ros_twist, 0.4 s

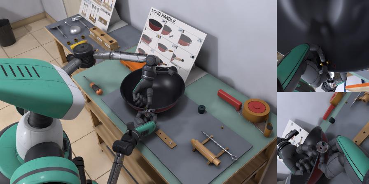R 506 122 83, 25 97 -2, 94 -25 -22, 0, tips 18 39 105, 19 50 107, 7 44 64, -10 42 58, -22 41 53. L 504 124 87, -32 -87 -37, 34 -47 81, 4, tips 21 -32 106, 24 -59 108, 7 -44 66, -9 -41 59, -21 -41 53. Base. Camera 298 -659 952, 17 71 -68, 95 -30 -8

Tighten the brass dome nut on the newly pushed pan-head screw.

right_twist: {linear: {x: 0.000, y: 0.000, z: 0.000}, angular: {x: 0.00, y: 0.00, z: 0.00}}
right_gripper: {position: 0.000}
right_thumb: {thumb_x: -0.001, thumb_y: 0.002, thumb_z: -0.001}
right_index: {index_x: 0.003, index_y: -0.002, index_z: 0.000}
right_middle: {middle_x: 0.000, middle_y: 0.000, middle_z: 0.005}
right_ring: {ring_x: 0.000, ring_y: -0.003, ring_z: 0.003}
right_little: {little_x: 0.002, little_y: 0.000, little_z: 0.002}
left_twist: {linear: {x: -0.001, y: 0.000, z: 0.002}, angular: {x: 0.37, y: 0.91, z: 0.40}}
left_gripper: {position: 0.005}
left_thumb: {thumb_x: -0.002, thumb_y: -0.004, thumb_z: 0.000}
left_index: {index_x: -0.011, index_y: 0.001, index_z: 0.001}
left_middle: {middle_x: 0.000, middle_y: 0.000, middle_z: 0.011}
left_ring: {ring_x: 0.001, ring_y: -0.002, ring_z: 0.010}
left_little: {little_x: 0.002, little_y: 0.003, little_z: 0.013}
cmd_vel: {linear: {x: 0.000, y: 0.000}, angular: {z: 0.000}}
